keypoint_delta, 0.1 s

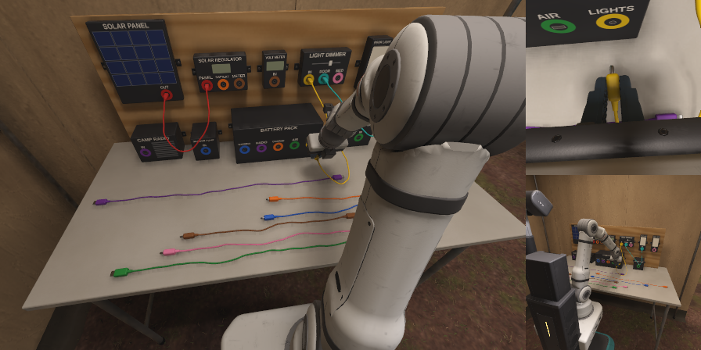R 180 476 591, -8 87 49, 99 0 15, 13. Base. Head -8 44. Camera 550, 0 69 72, 100 0 0

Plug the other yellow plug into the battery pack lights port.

R500501528513501502487500498 B500500500
